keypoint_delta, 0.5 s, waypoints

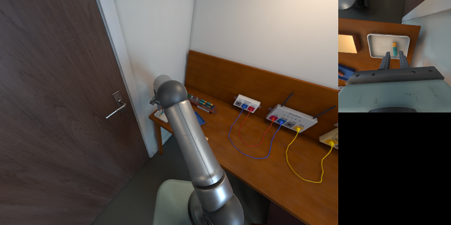R -59 642 597, 0 100 0, -88 1 47, 24. Camera 1459, 0 75 67, 100 0 0

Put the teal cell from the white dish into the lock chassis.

R498536498499500501500500502
